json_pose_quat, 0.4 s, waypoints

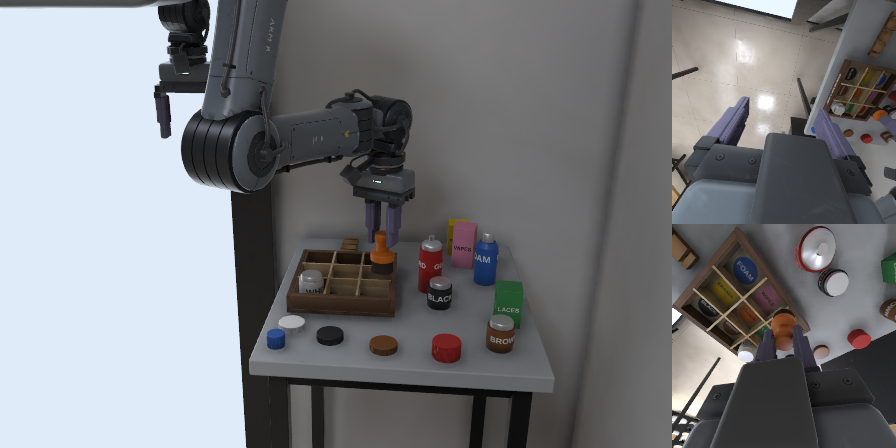R 245 -372 125, 0 0 -100, -43 -90 0, 26. L 320 -21 288, 0 0 -100, 0 -100 0, 94. Base. Camera -831 -408 555, 93 10 -35, 11 -99 0
{"right": {"position": [0.245, -0.372, 0.125], "rotation": [0.000, 0.975, -0.222, 0.002], "gripper": 0.026}, "left": {"position": [0.320, -0.021, 0.288], "rotation": [0.001, -1.000, 0.000, 0.001], "gripper": 0.094}, "base": [0.000, 0.000, 0.000]}

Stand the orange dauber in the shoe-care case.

{"right": {"position": [0.278, -0.310, 0.118], "rotation": [0.000, 0.976, -0.218, 0.002], "gripper": 0.024}, "left": {"rotation": [0.000, -1.000, 0.000, 0.000]}}
